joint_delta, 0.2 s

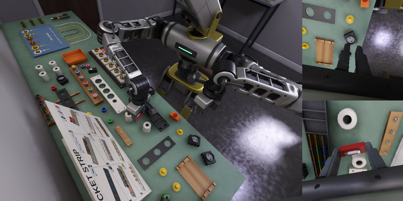R joints 100 13 -103 91 100 -79 -21, 429 0 81, 0 0 -100, 99 11 0, 51. L joints 123 62 -99 129 115 -96 -35, 310 219 207, 0 0 -100, -98 21 0, 13. Torso joints 389. Base. Camera 720 251 696, -51 -34 -79, -64 76 9

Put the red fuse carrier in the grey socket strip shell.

R525466521532521485636494 B500500500
